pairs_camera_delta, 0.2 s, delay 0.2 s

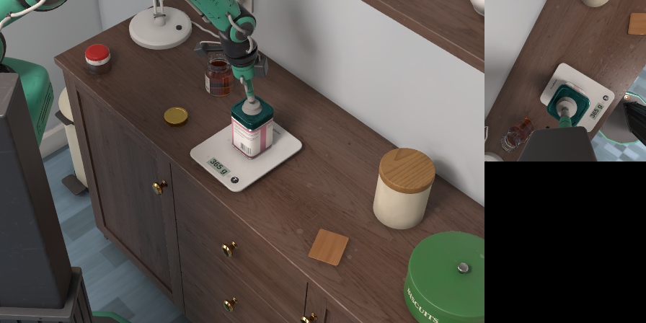R 26 -113 1811, 15 59 79, -20 80 -56, 40. Camera 1383, 0 -67 -74

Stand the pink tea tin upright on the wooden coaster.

position x=+0 y=+2 z=+2 grip=-40
